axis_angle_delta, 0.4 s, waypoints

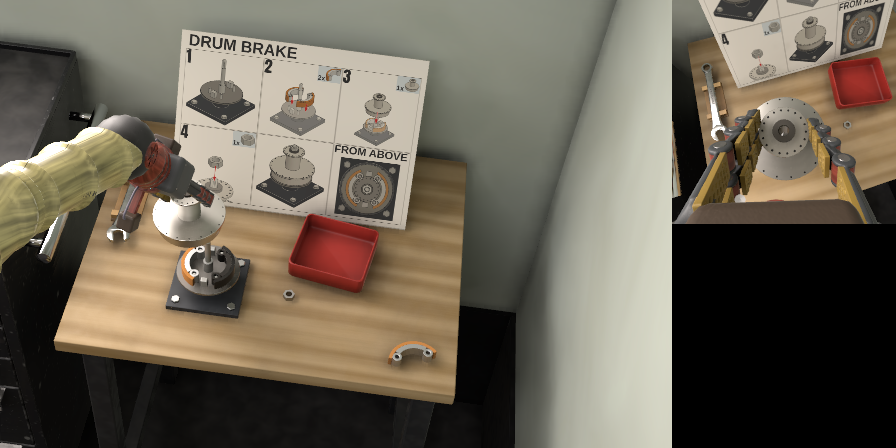R 579 86 234, 55 7 -83, 14 -99 1, 51. Base. Camera -323 -588 1447, 60 28 -75, 49 -87 7

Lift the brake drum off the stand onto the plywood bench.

position: -4.3 6.3 -3.2; rotation: 0.02 -0.03 1.00 5.8; gripper: 4.2
